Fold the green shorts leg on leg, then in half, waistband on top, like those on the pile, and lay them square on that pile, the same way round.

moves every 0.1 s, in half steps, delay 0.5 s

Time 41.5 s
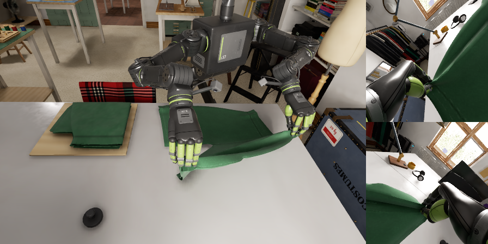C541 R507602332505595469516468407000t518533623i521548625m504545624r488547622l473549609e463593429 L603620381508595469475532592001t516464625i522449626m505448626r487453622l472451609e643585478

R489474546492500499500 L496492523492500497500
R489476546492500497500 L496492523492500497500e509494505
R489478547492500497500 L496494523492500499500
R489480547492500499500 L496494523492500499500
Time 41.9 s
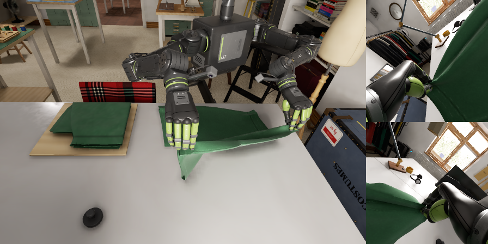C541 R505595340506593463516462409000t518533623i521548625m504545624r488547622l473549609e456591435 L602618385510592463477538589001t516464625i522449626m505447626r487453622l472451609e646585480

R487482550494500499500 L496496523494500499500
R487484550494498499500 L496494523494500499500
R489486549494498499500 L496496523494500499500
R489488549494500499500 L497496525494500499500
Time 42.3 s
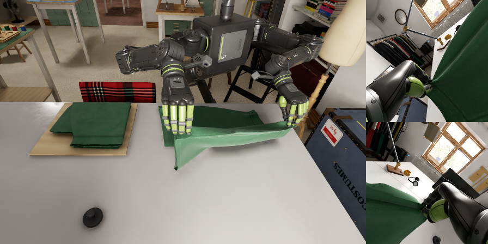C541 R503590349508590457515456411000t518533623i521548625m504545624r488547622l473549609e448587444 L601616389511590457477544587001t516464625i522448626m505447626r487453622l472451609e649584481

R489490549494500499500 L496496523494500499500
R489492546 L496498521494500499500
R490492537496500498500 L498498518496500498500
R493494527 L499498512
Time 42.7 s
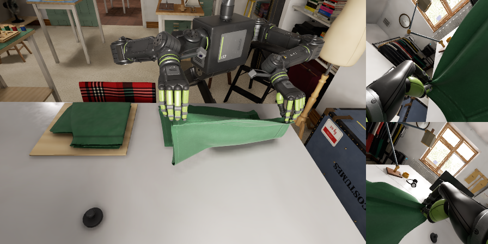C541 R500587359509587452515451414000t518533623i521548625m504545624r488547622l473549609e442582454 L599616393512587453478549584001t516464625i522448626m505447627r487453622l472451609e650585483

R498496518498500500500 L501500508
L501500506
Le500492500
hold
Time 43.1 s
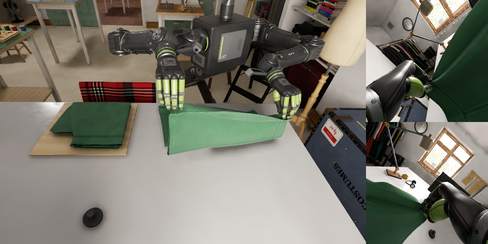C541 R498586367509585449515448416000t518533623i521548625m504545624r488547622l473549609e437578464 L598615397513585449478553582001t516464625i522448626m505447627r487453622l472451609e652586484

hold
hold
hold
hold
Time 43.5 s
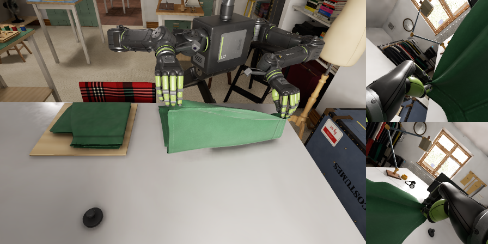C541 R498586369509585448515447416000t518534623i521548625m504545624r488547622l473549609e437577467 L598616398513585449478553582001t516464625i522448626m505447627r487453622l472451609e652586484

hold
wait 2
R500496502
L502498500
R502496498 B499501499
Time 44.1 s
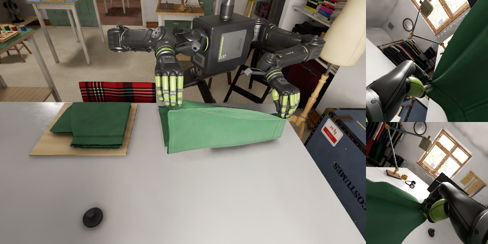C541 R498586369509585448515447416000t518534623i521548625m504545624r488547622l473549609e437577467 L598616398513585449478553582001t516464625i522448626m505447627r487453622l472451609e652585484

R503496494 L504498498498498500500 B498502497
R505496491500498500500 L506498497 B497504496
R507494491 L506498495 B497505496
R509494487498498500500 L507496493500498498500 B496506495
R510496483498496500500 L507496491500496500500 B495506493
R510498479 L509498491500496500500 B494507492
R511496477500496500500 L509498491 B493508492
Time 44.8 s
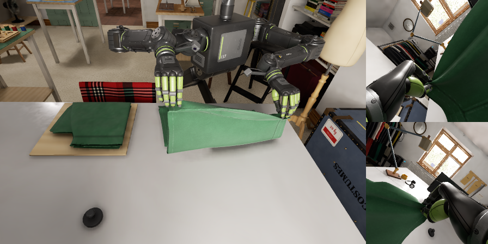C541 R497586369509585448514448416000t518534623i521548625m504545624r488547622l473549609e437577467 L598616398513585448478553582001t516464625i522448626m505447627r487453622l472451609e652586484

R513496474 L511498487500496500500 B493509491
R515494474500496500500 L513496487 B493510490
R515496470498496500500 L510498485500496500500 B492510489
R517496468498496500500 L512498485498494500500 B491511489
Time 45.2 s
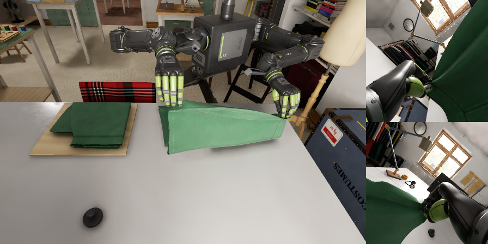C541 R498586369509585448514447416000t518534623i521548625m504545624r488547622l473549609e439579468 L598616398514585449478553582001t516464625i522448626m505447627r487453622l472451609e651586485

R516496466500494500500 L510498483 B491511488
R516494466500494500500 L514496482500496500500 B491512487
R518494464498494500500 L516498480500494498500e487494495 B490512487
R520496464 L514498482500494498500e485494494 B490513487
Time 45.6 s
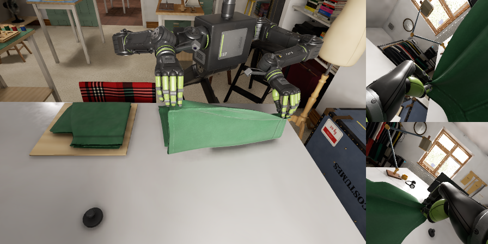C541 R498586369509585448515447416000t518534623i521548625m504545624r488547622l473549609e442582469 L599616398513585449478553582001t516464625i522448626m505447627r487453622l472451609e651586486

R520494464498496500500 L512496483500494500500e487496495 B490513487
R520496462500494500500 L514496480500494500500 B490513486
R520496460500494500500 L516496480498494500500 B489513486
R518496462498494500500 L514496480498494500500 B490513486
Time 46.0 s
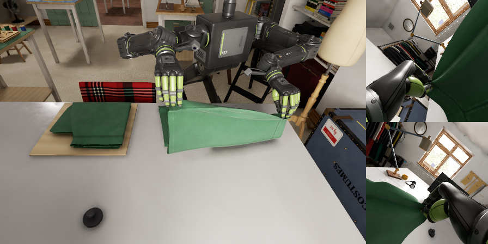C541 R498586369510585448515447416000t518534623i521548625m504545624r488547622l473549609e446586470 L599616397514585449479553582001t516464625i522448626m505447627r487453622l472451609e650586488

R518494464498494500500 L514496480 B490513486
R520494464 L514496480500496500500 B490513487
R520496464500496502500 L514498482500494500500 B490513487
R518496464498494502500 L514498482498494500500 B490513487
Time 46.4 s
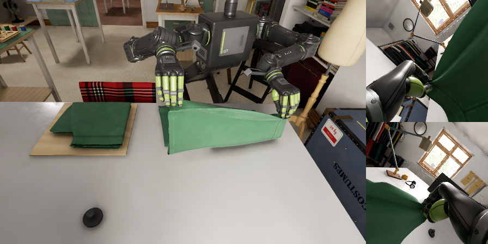C541 R498586369510585448515448416000t518534623i521548625m504545624r488547622l473549609e453590472 L598616398514585449478553582001t516464625i522448626m505447627r487453622l472451609e648586489

R516496466498494500500 L514498482498494500500 B490512487
R517496468500496500500 L512496483 B491511488
R517496468500496500500 L510496485500496500500 B492511489
R517496470498496500500 L512498485500496500500 B492510490
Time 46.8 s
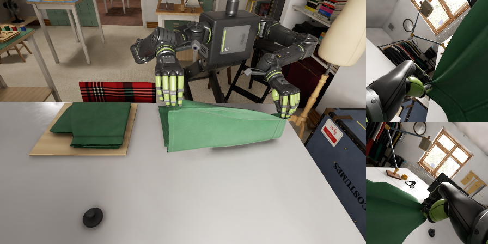C541 R498586369509585448515448416000t518534623i521548625m504545624r488547622l473549609e460592475 L599616398514585449478553582001t516464625i522448626m505447627r487453622l472451609e647586491

R515496472498496500500 L513498487500496500500 B492509490
R513494476498496500500 L509496489500496500500 B493509491
R512496479500496500500e515480486 L507496491500496500500e487494495 B494508491
R512496481e507468491 L509498491e490494497 B495507492
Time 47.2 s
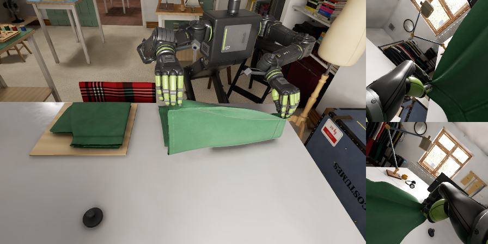C541 R498586369509585448515448416000t518534623i521548625m504545624r488547622l473549609e467593477 L598615398513585449479553582001t516464625i522448626m505447627r487453622l472451609e646587493

R508494483498498500500e502460498 L507496491498498500500e494498497 B495506494
R509496487e502460500 L505496493e494500499 B496505495
R505494491500498500500e502460500 L506496495500498500500 B497504496
R504496496e504468498 L506498497 B497504496
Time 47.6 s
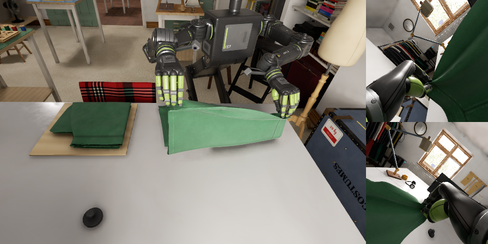C541 R498586369510585448515447416000t518534623i521548625m504545624r488547622l473549609e472591480 L598616398513585449478553582001t516464625i522448626m505447627r487453622l472451609e644587495

R504494496e504478500
Re502488500 L504496502498498500500
L502498502
hold
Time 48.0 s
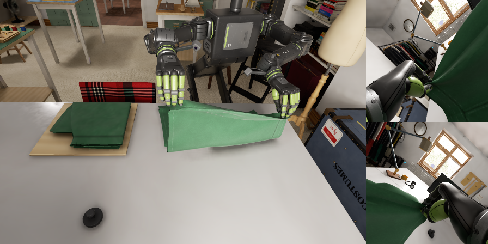C541 R498586369509585448515447416000t518534623i521548625m504545624r488547622l473549609e472582484 L598616398513585449479553582001t516464625i522448626m505447627r487453622l472451609e644586496

hold
hold
L502496504
hold
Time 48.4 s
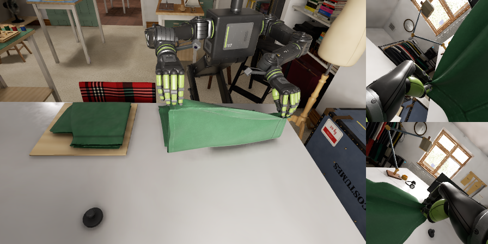C541 R498585369509585448515447416000t518534623i521548625m504545624r488547622l473549609e473579485 L598615398514585448478553582001t516464625i522448626m505447627r487453622l472451609e643586496

hold
hold
hold
hold
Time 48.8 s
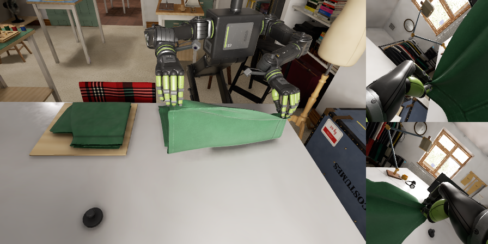C541 R498586369509585448515447416000t518534623i521548625m504545624r488547622l473549609e473579485 L598616398514585448478553582001t516464625i522448626m505447627r487453622l472451609e643586496

hold
hold
hold
hold
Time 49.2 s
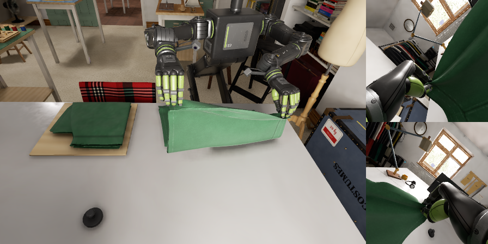C541 R498586369509585448515447416000t518534623i521548625m504545624r488547622l473549609e473579485 L598616398514585448478553582001t516464625i522448626m505447627r487453622l472451609e643586496

hold
hold
hold
hold
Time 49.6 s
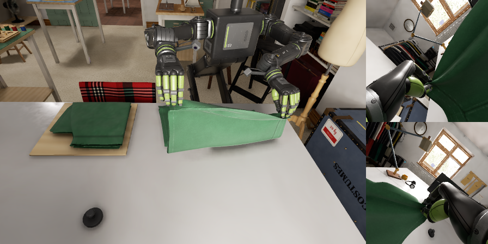C541 R498586369509585448515447416000t518534623i521548625m504545624r488547622l473549609e473579485 L598616398514585448478553582001t516464625i522448626m505447627r487453622l472451609e643586496

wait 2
R501498506 L500498504
R501498510 L501498506
R500500514 L501500508
R498502520498500500500 L501500510498500500500
R497504527 L500502514
R496504533498500500500 L498502516498500500500
R494506539498500498500 L498504518498500498500
R493510543496500498500 L498504518498500498500
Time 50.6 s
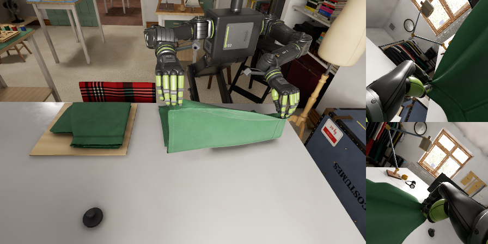C541 R498586371509585448515447416000t518534623i521548625m504545624r488547622l473549609e471579486 L598616399514585448478553582001t516464625i522448626m505447627r487453622l472451609e644586496

R493512543 L498504520496500500500
R493512545498500500500 L498506520496500500500
R493510545496500500500 L498506520
R493512543 L496506521498500498500
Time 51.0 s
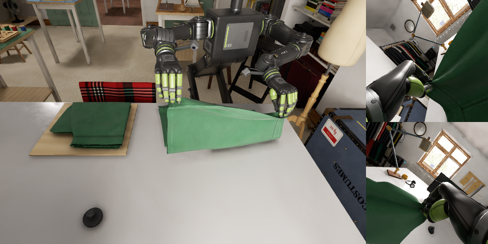C541 R496588377509584447514446417000t518534623i521548625m504545624r488547622l473549609e465581492 L598617401514584447478555581001t516464625i522448626m505447627r487453622l472451609e645587496

R493514543498500500500 L496506521496500498500
R493514543496502498500 L498508518
R493514543 L498508520498500500500
R495516543496500500500 L498506520496500498500e504500502
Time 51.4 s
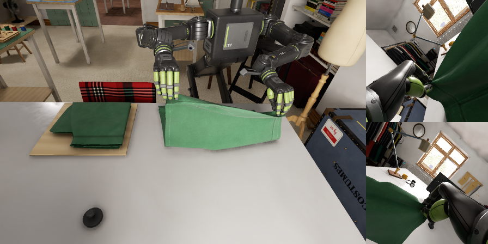C541 R494591386509583444514444419000t518534623i521548625m504545624r488547622l473549609e459584500 L597619405514582445478557580001t516464625i522448626m505447627r487453622l472451609e647588497

R495516543496500500500 L498506520
R493518541 L496506521496500500500
R493516541496500498500 L496508521496500500500
R493520541 L496510519496502498500
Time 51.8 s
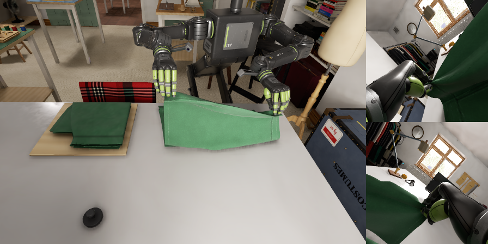C541 R492595394509581442513441420000t518534623i521548625m504545624r488547622l473549609e453585509 L596621409515581444479558578001t516464625i522448626m505447627r487453622l472451609e648590497

R495520541496500500500 L496510519
R494522539496500500500 L498510520496500498500
R494524537496500498500 L498512520
R494526535 L498512518
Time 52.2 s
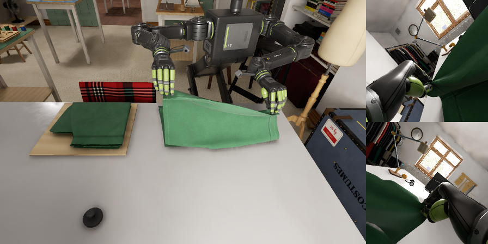C541 R490599403509579440512439422000t518534623i521549625m504545624r488547622l473549609e450587518 L595623413515579441479561576001t516464625i522448626m505447627r487453622l472451609e650591497

R494530535 L496512519498500500500
R494530533498500500500 L498512516
R494530533 L498514516498500500500
R495530531498498500500 L498514516498500500500e496506500
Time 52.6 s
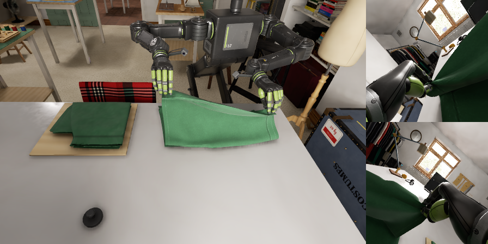C541 R489604411510577437512437424000t518534623i521549625m504545624r488547622l473549609e447587527 L594625416516578439480563575001t516464625i522448626m505447627r487453622l472451609e650593497

R495530529498498500500e497518528 L498514516498500498500e496504500
R495532529e499530528 L498512516496500498500e496508500
R493534527498500500500e499536530 L498516516e496510500
R495532527e502542532 L498512514498500500500
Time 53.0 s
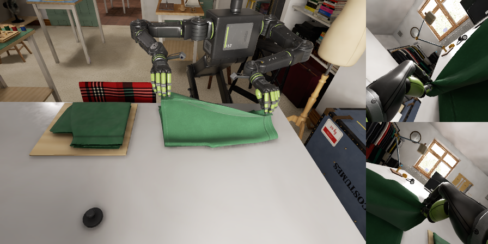C541 R487611418510577436512436424000t518534623i521549625m504545624r488547622l473549609e446587534 L593628419516577438480564574001t516463625i522448626m505447627r487453622l472451609e650596498

R495534527498500500500e506552532 L498514516498500500500m500514493
R495534527496498500500e508550533 L498514516
R497534528e510544533 L498514516498500500500
R497534528e510540533 L498512516t504462480
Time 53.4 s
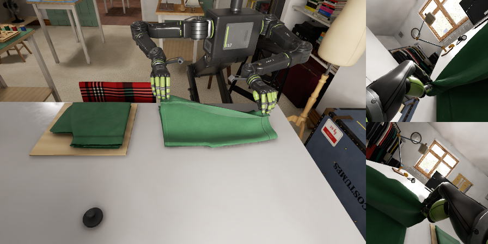C541 R486619423510576435512434425000t518534623i521549625m504545624r488547622l473549609e445592541 L592632422517575436481566573001t516463625i522448626m505447627r487453622l472451609e650597498

R497534527e512538531 L498514516
R497532527 L498514514
R497532527 L498512514
R497534527 L500512516
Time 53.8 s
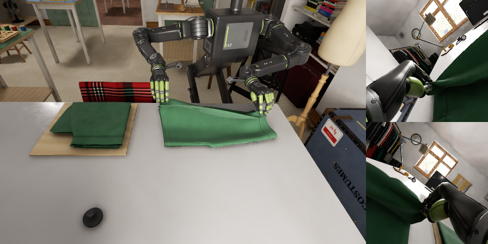C541 R484626429511574434513433427000t518534623i521549625m504545624r488547622l473549609e447603548 L591635425517575435481567572000t516463625i522448626m502450626r487453622l472451609e650599498

R496528523 L500510514
R498524518e515530523 L499510510
R500522514 L499508508
R499516510 L501504508
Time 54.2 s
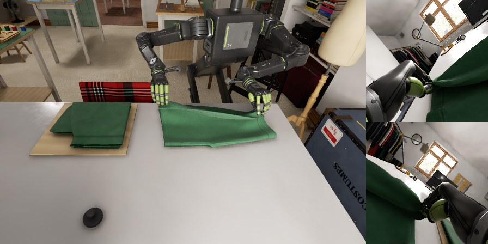C541 R484634435511574434513433427000t518534623i521549625m504545624r488547622l473549609e449610555 L590639428517574435481567572000t516463625i522448626m502450626r487453622l472451609e649601498

R499510508 L501502506
R501504506
hold
hold
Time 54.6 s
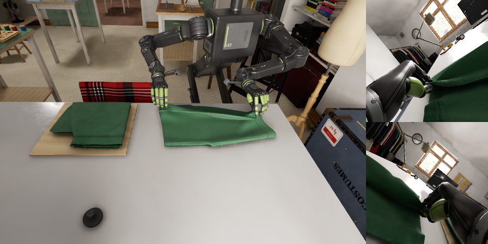C541 R483640438511574434513433427000t518534623i521549625m504545624r488547622l473549609e452616560 L590641431517575435481567572000t516463625i522448626m502450626r487453622l472451609e649603499

hold
hold
hold
R500498500
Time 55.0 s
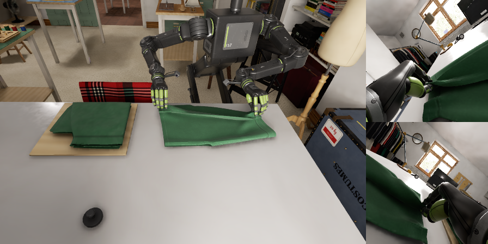C541 R483642440511574434513433427000t518534623i521549625m504545624r488547622l473549609e453617561 L590642431517575435481567572000t516463625i522448626m502450626r487453622l472451609e649604499

L502498500
R502500500
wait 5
R500498504t501530486i497481490m501494496r500502500l499501500e505508506 L502500504t504465483i497521490m503509495r500498500l500499500
R501500506t499515495i499497498m500507500r499508500l498508501 L501502506t502482492i498506497m502498498r500492501l498491502
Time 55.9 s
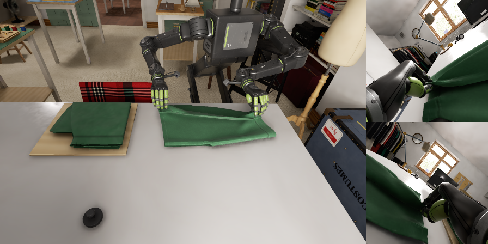C541 R483642439511574434513433427000t518534623i521549625m504545624r488547622l473549609e453617561 L590642431517575435481567572000t516463625i522448626m502450626r487453622l472451609e649604499

R501502506t497492501i500519502m500525502r499524501l498524501 L501502506498500498500t500509500i499484501m500480501r498473502l497477502
R501502506t497480502i500525501m500527502r499526501l500528500 L501502506t499524500i500477500m500471501r500470500l500472500
Rt497474502i499527499m500527500r501519500 L500500504t500528501i500474498m502476499
Rt499483500m500514499r501509499l501511499 Lt500519500i500483498
Rt500494500i500507499r501507499l501506499 Lt500506500i500493499m502496499r501496499l502494499
hold
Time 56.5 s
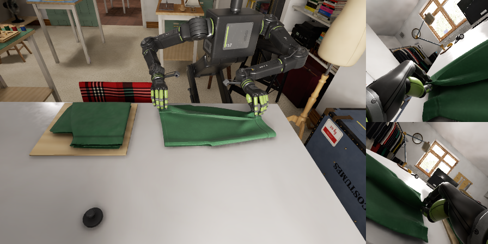C541 R483643440511574434513433427002t518537622i521554626m504553625r487556622l470558611e454619562 L589642432517574435481567572003t515462623i521444627m502444626r487444623l470442611e649604499

Rt500501500 Lt500499500i500501500m500501500
Lt500499500i500501500
hold
hold
